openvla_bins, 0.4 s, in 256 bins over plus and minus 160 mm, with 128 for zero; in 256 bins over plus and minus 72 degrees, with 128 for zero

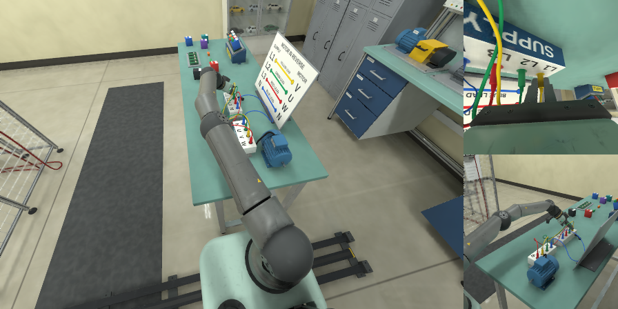R -2 -358 991, 46 -2 89, -76 -52 38, 12. Camera 652, 0 -60 -80

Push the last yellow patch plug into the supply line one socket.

127 127 127 128 128 128 62
